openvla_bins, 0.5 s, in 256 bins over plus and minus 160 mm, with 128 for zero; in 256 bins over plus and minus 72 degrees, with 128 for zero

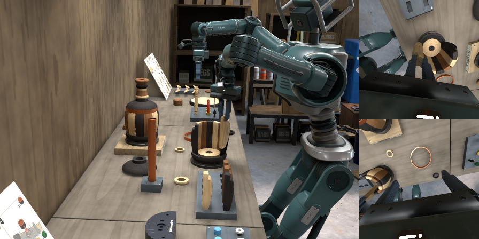R 86 -204 1915, -1 96 27, 7 -27 96, 110. L 173 -13 1614, -2 96 27, -84 -16 53, 16. Base. Camera 634, 2 -96 -27

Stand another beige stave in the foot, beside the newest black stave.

128 128 128 128 128 128 255 128 143 134 128 128 128 0 128 128 128
